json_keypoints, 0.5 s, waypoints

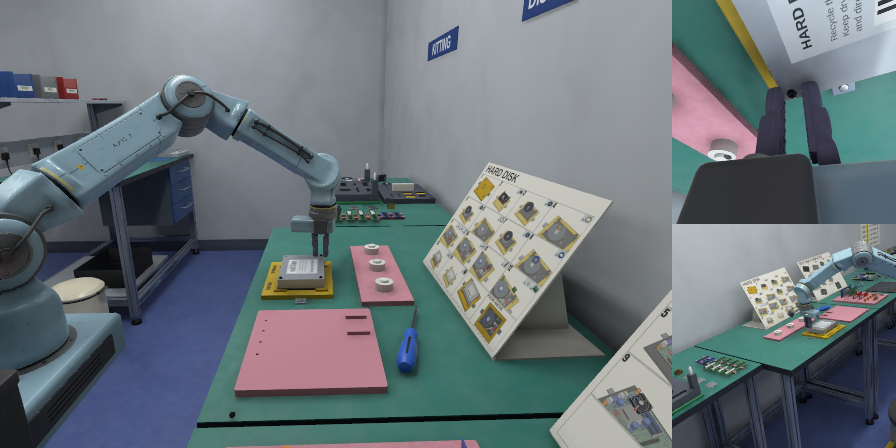R 422 -495 871, 0 0 -100, 16 99 0, 14. Base. Camera -508 -496 1219, 96 -3 -29, -3 -100 0
{"arm": {"points": [421.9, -494.7, 990.7, 419.7, -511.4, 870.7, 425.0, -477.9, 870.8]}, "base": [0.0, 0.0, 0.000]}

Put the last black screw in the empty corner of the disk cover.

{"arm": {"points": [420.8, -494.4, 1001.5, 418.1, -515.1, 881.5, 424.3, -473.6, 881.5]}, "base": [0.1, 0.0, 0.000]}
